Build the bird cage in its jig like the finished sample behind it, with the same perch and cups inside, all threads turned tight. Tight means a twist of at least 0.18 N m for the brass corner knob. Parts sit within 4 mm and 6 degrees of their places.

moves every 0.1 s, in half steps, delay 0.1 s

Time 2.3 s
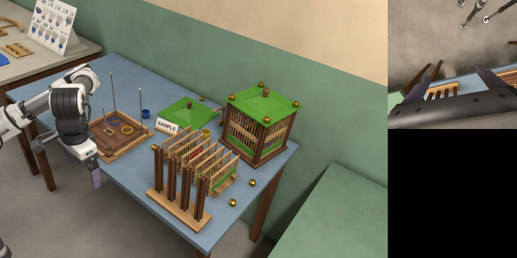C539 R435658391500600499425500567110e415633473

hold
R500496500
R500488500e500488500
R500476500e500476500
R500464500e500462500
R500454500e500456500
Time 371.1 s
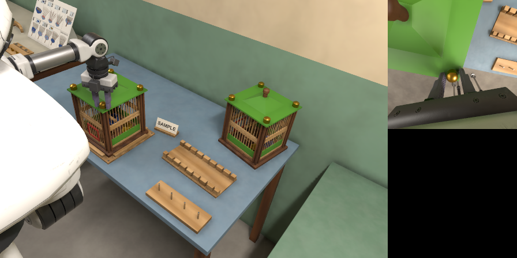C539 R429663477500600499600500497033e371606407

R500500500500380500500
R500500500500380500500
R500500500499382502500
R500500500500382500500e501484496
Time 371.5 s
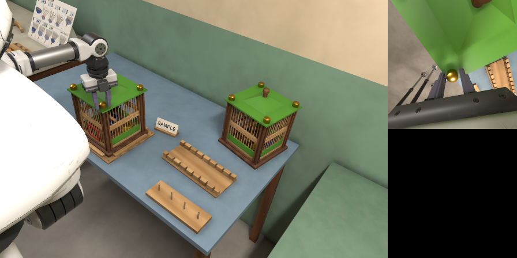C539 R429663477501600499571500571033e372602407

R500500500502380501500
R500500500502380501500
R500500500499380502481
R500500500500380500500
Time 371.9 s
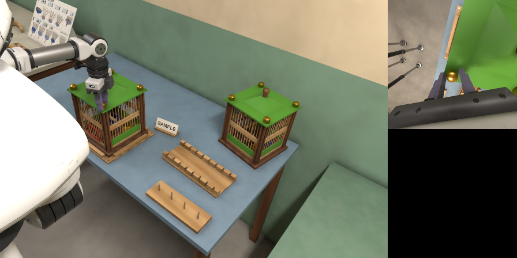C539 R429663477500600499496501600033e373598406

R500500500500388500500
R501498498500426500500e503488497
R500498500
hold
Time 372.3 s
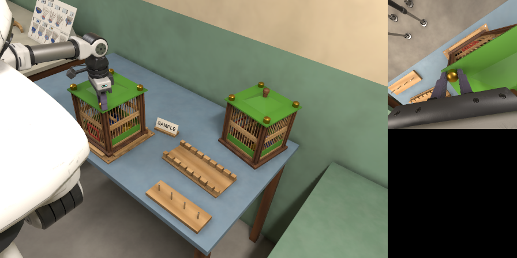C539 R429663477501600499446501584025e374595406

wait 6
R500496500
hold
hold
R500496500500544500500
R500496500500588500500
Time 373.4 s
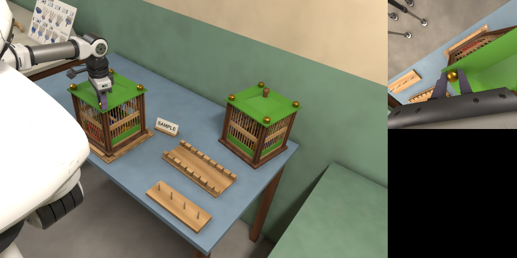C539 R429663477500600499454501589025e374596406

R500496500500616500500
R500498500500616500500
R500496500501618498500
R500498500501618498500
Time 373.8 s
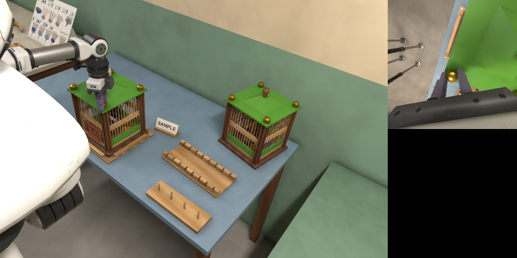C539 R429663477500600500531500595025e372600406

R500498500500618500500
R500498500500618500500e493526502
R502498501501618498500
R500498500501618498500
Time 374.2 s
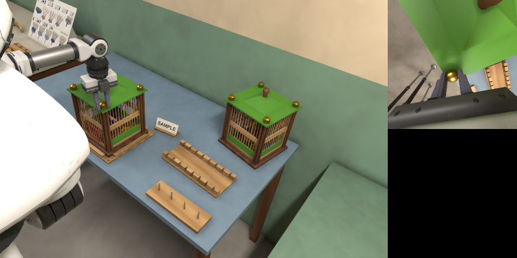C539 R429663477501600500590500543025e371605407

R502498501500616500500
R500498500500616500500
R502498501501618498500
R500498500499618497500
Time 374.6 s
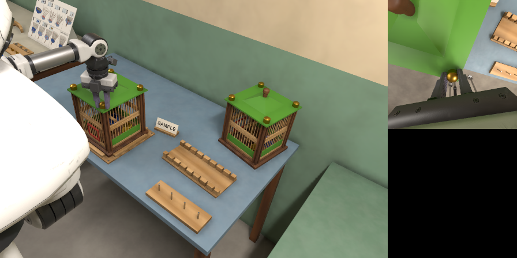C539 R429663477501600500594499465025e371608407

R500498500498618499500
R500498500500618500500
R500498500501618498500
R500498500501618498500
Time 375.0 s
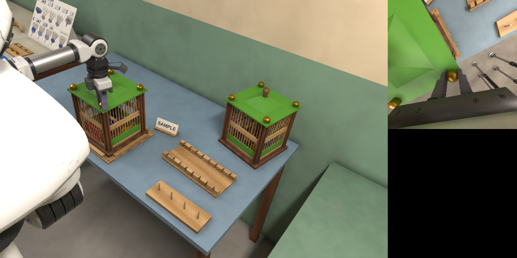C539 R429663477501600499540499408025e371611408

R500498500500616500500
R500498500500616500500e502514505
R500498500498618499500
R500498500498618499500
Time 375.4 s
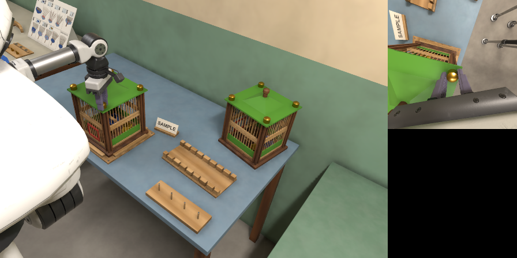C539 R429663477501600499462499408025e371614408

R500498500500618500500
R500498500500618500500
R500498500500618500500
R500498500500618500500
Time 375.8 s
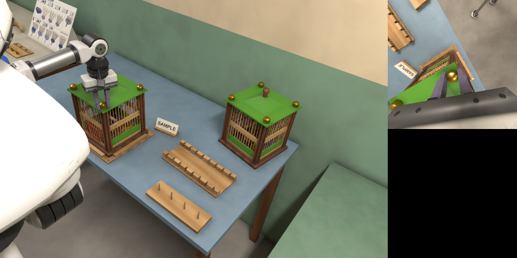C539 R429663477500600499407500464025e371615409

R500498500500618500500
R500498500498612499510
R500498500498588499508
R500498500500558500500
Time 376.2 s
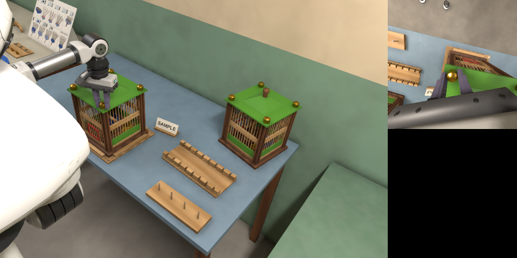C539 R429663477500600499407500536031e371616409

R501500498500524500500
R501502498500492500500
R500500500500446500500e500504500
R500500500500408500500
